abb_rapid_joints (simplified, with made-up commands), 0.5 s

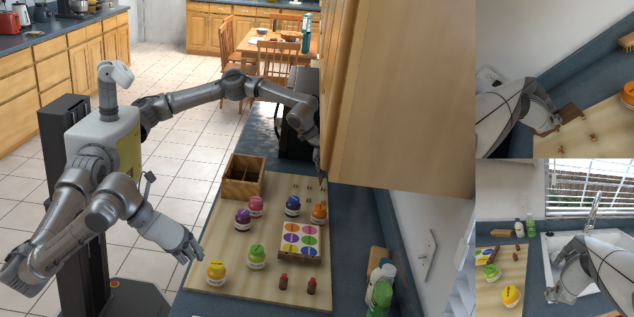R joints 3 77 43 97 -96 90 -141, 487 -540 223, 24 44 -86, 88 -47 0, 31, tips 13 18 134, 17 83 135, 7 47 81, -11 43 72. L joints 105 44 -99 57 -88 58 -135, 821 145 134, 0 0 -100, -99 -12 0, 0, tips 17 -43 134, 18 -56 136, 7 -47 73, -11 -44 65. Torso joints 645. Base. Camera 706 -1369 907, -12 89 -45, 98 16 6
T_ROB_R: MoveAbsJ [2.8,77.0,43.3,97.2,-96.0,90.0,-141.3], v10, fine, tool0;
T_ROB_R: g_MoveTo 31.4;
T_ROB_R: Set_thumb [13.2,17.6,133.7];
T_ROB_R: Set_index [16.6,83.5,135.2];
T_ROB_R: Set_middle [6.7,46.8,80.6];
T_ROB_R: Set_ring [-10.6,43.3,71.7];
T_ROB_L: MoveAbsJ [105.2,43.6,-99.3,56.7,-87.8,58.0,-135.2], v10, fine, tool0;
T_ROB_L: g_MoveTo 0.0;
T_ROB_L: Set_thumb [17.4,-43.2,133.9];
T_ROB_L: Set_index [18.1,-56.2,135.6];
T_ROB_L: Set_middle [6.9,-46.8,73.0];
T_ROB_L: Set_ring [-10.7,-43.5,64.7];
Set_torso [644.9];
Set_base [0.0,0.0,0.0];

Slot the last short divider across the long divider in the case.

T_ROB_R: MoveAbsJ [2.9,77.1,43.1,97.2,-96.0,90.0,-141.2], v10, fine, tool0;
T_ROB_R: g_MoveTo 31.2;
T_ROB_R: Set_thumb [13.4,17.7,133.5];
T_ROB_R: Set_index [16.7,83.5,135.0];
T_ROB_R: Set_middle [6.7,46.1,80.2];
T_ROB_R: Set_ring [-10.6,43.3,71.8];
T_ROB_L: MoveAbsJ [115.6,44.0,-108.1,71.3,-91.7,71.0,-102.2], v150, fine, tool0;
T_ROB_L: Set_thumb [22.2,-80.7,113.3];
T_ROB_L: Set_index [26.4,-18.5,111.9];
T_ROB_L: Set_middle [6.9,-47.8,68.0];
T_ROB_L: Set_ring [-10.7,-45.4,60.6];
Set_base [0.0,-0.1,0.0];
